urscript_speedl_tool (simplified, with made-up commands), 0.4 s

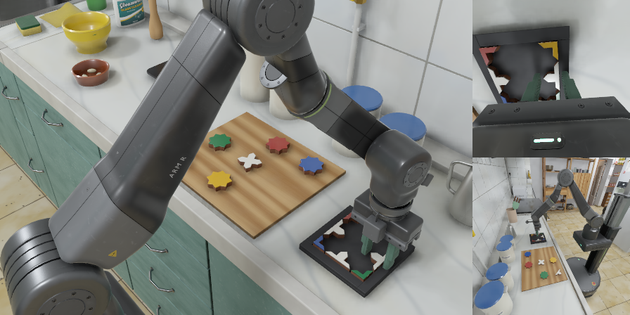R 245 744 618, 0 100 0, 68 0 -74, 37. Base. Camera 773, -1 63 77, 100 2 0

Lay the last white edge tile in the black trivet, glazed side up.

speedl(in_tool([-0.001, 0.001, -0.020, -0.01, -0.01, 0.00]), a=5)
rq_move(168)
set_base([0.000, 0.000, 0.000])
